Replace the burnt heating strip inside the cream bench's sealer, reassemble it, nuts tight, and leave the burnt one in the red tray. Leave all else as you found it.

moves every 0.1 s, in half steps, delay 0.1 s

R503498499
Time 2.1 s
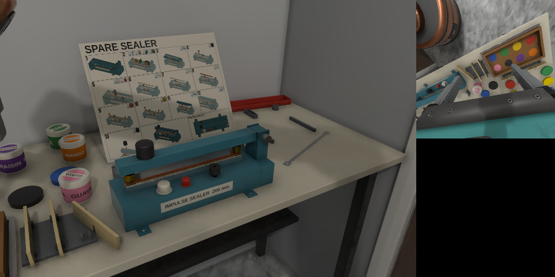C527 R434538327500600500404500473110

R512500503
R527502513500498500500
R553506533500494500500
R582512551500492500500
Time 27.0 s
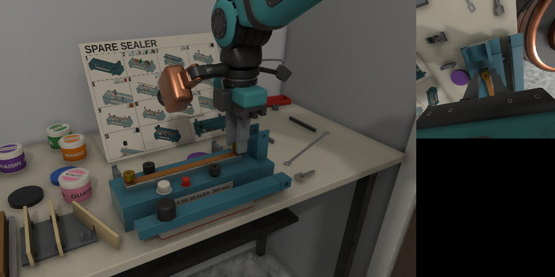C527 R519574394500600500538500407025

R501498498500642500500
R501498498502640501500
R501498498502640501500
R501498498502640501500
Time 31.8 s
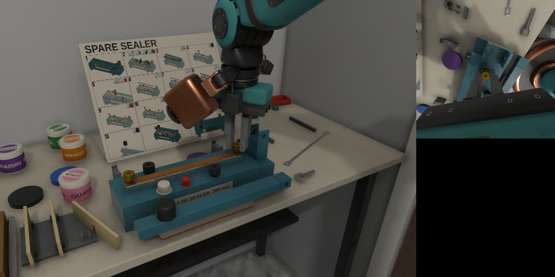C527 R519574394500600501594500465018

R501490498498420499500
R501490498500456500500
hold
hold
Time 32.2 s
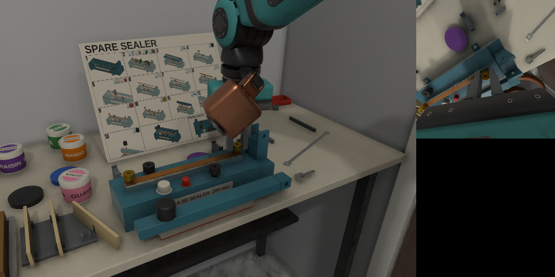C527 R519574394500600500598500519018

hold
R501490498500500500500
R501490498500502500510
R501490498500516500508
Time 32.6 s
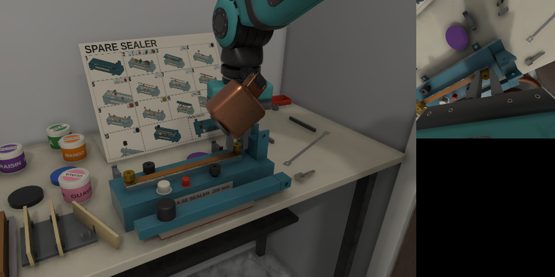C527 R519574394500600500598500522018

R501494498500538500500
R500500500500576500500
R500502500500610500500
R501500498500632500500
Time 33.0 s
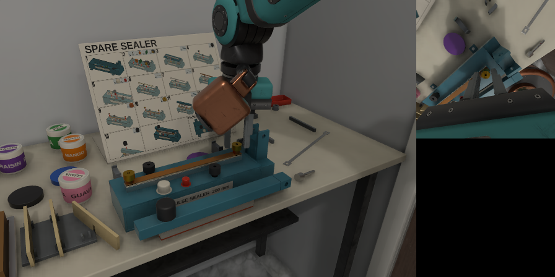C527 R519573394500600500600500495026

R501500498500640500500
R501498498500640500500
R501498498502642501500
R501498498502640501500
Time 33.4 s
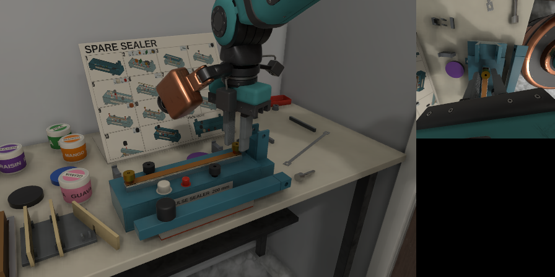C527 R519573394500600500564499424026

R501498498502642501500
R501498498502640501500
R501498498500642500500
R501498498500640500500
